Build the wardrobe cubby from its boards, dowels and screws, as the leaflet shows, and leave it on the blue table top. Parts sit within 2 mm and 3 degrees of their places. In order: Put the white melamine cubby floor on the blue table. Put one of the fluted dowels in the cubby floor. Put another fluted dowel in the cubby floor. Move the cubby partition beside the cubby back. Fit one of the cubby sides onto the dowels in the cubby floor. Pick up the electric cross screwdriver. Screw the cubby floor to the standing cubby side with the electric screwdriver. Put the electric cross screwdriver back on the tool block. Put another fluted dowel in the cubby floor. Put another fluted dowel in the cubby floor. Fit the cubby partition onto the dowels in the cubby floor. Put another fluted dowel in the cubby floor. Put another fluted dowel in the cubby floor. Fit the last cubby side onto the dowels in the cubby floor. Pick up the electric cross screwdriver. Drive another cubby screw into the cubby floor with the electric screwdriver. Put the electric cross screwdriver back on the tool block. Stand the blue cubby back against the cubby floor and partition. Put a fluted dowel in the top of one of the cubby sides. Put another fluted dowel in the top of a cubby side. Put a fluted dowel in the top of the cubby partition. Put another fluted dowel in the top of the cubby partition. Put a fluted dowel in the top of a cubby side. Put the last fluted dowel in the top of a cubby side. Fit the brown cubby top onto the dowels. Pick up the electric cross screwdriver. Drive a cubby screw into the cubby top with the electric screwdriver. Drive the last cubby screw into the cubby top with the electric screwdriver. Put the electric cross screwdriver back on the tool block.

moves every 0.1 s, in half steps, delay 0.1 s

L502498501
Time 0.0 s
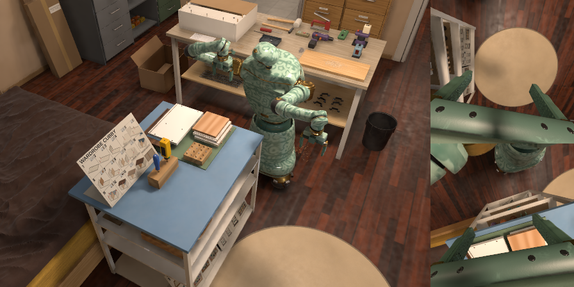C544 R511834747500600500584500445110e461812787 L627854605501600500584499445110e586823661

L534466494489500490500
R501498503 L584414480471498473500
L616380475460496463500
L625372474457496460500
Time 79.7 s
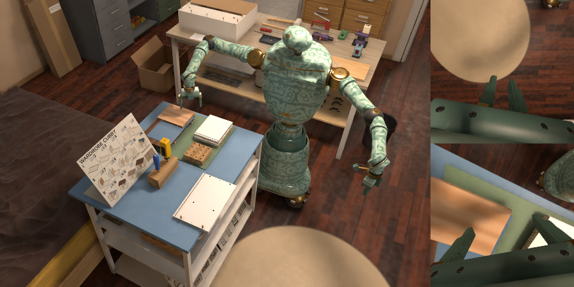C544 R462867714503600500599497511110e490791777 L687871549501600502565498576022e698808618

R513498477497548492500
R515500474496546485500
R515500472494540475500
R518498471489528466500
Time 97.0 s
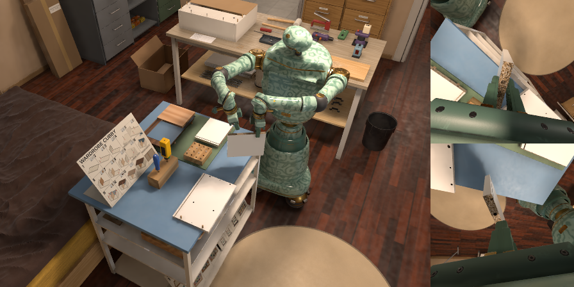C544 R530828618530595506494496600000e506791686 L556840619501600501509500400015e627790625

R504506495
R501500503498500499500
hold
hold
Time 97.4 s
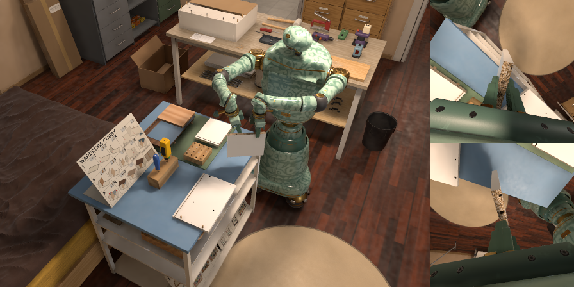C544 R532829616531595503490500599000e507793685 L556840619501600501509500400015e627790625

R499498502
hold
L499498502498500504500
hold
hold
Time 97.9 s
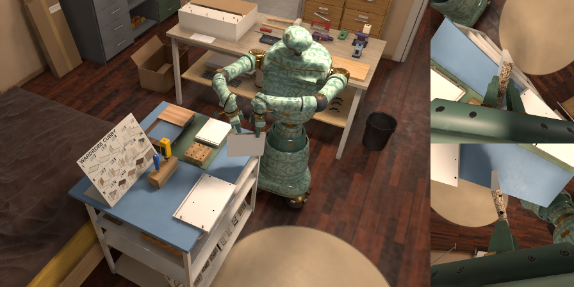C544 R531829616531595503490500599000e507793685 L556841619500600500509500400015e627790625

hold
hold
B500503499
B502513495
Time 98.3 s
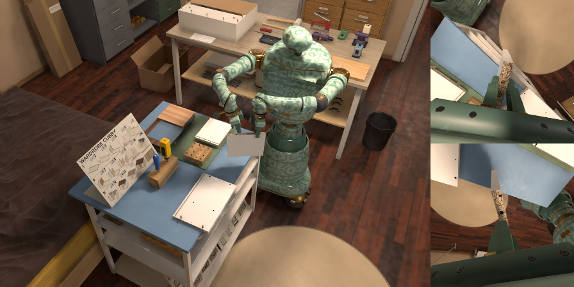C544 R531829616531595503490500600000e507793685 L556841619500600500509500400015e627790625

B504526490
B506538486
B508547482
B509554479
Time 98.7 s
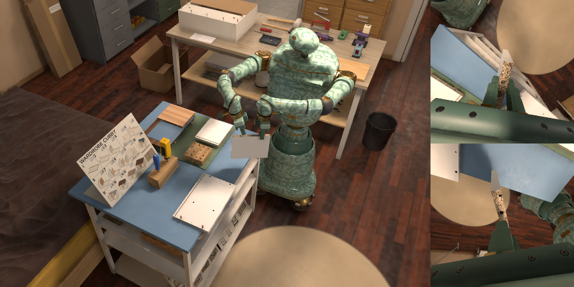C544 R538829612531595502493500600000e514793682 L563841613500600500506500400015e633790619

B510558478
B510558478
B509554479
B508547482
